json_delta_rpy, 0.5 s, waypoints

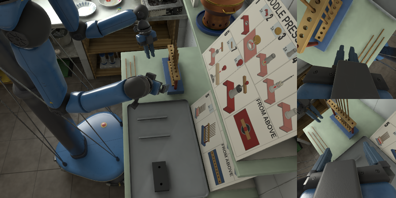R 425 -171 236, 46 54 -70, 77 -64 1, 94. L 466 104 127, 11 -37 -92, -97 -23 -2, 17. Base. Camera 278 -732 978, 11 55 -83, 97 -23 -2

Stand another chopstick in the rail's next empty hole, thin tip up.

{"right": {"position": {"x": -0.2, "y": 0.1, "z": 0.1}}, "left": {"position": {"x": -59.0, "y": 35.8, "z": -43.4}, "rotation": {"roll": 29.8, "pitch": 5.9, "yaw": -12.8}}, "base": {"forward": 0.0, "left": -0.1, "turn_left": 0.0}}
